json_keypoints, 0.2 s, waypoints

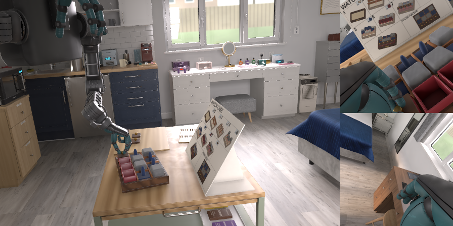R 598 -448 607, 0 0 -100, 100 0 0, 96, tips 15 -12 123, 21 106 124, 4 106 125, -13 107 122. L 308 37 83, 2 -2 -100, -81 -59 0, 7, tips 15 -35 124, 24 -56 125, 6 -59 125, -10 -41 60. Base. Camera 1032 -936 590, -42 87 -28, 91 41 -7
{"right": {"points": [598.2, -448.2, 726.6, 540.0, -448.1, 606.7, 656.0, -447.8, 606.5], "thumb": [15.0, -12.0, 123.1], "index": [21.1, 105.6, 124.2], "middle": [4.0, 106.3, 125.3], "ring": [-12.5, 106.7, 121.6]}, "left": {"points": [306.0, 40.2, 203.3, 297.1, 29.3, 83.3, 319.2, 45.5, 83.3], "thumb": [15.3, -34.9, 124.2], "index": [24.0, -55.8, 125.2], "middle": [6.2, -59.0, 125.4], "ring": [-9.8, -41.1, 60.1]}, "base": [0.0, 0.0, 0.000]}

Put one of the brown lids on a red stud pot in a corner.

{"right": {"points": [598.1, -448.0, 726.4, 539.9, -447.9, 606.5, 655.9, -447.7, 606.4], "thumb": [14.9, -12.0, 123.1]}, "left": {"points": [305.6, 40.5, 202.8, 296.8, 29.7, 82.8, 318.7, 45.7, 82.9], "thumb": [15.3, -33.7, 124.3], "index": [23.8, -56.7, 125.3], "middle": [6.2, -59.9, 125.6], "ring": [-9.8, -41.0, 60.2]}, "base": [-0.1, -0.1, 0.000]}
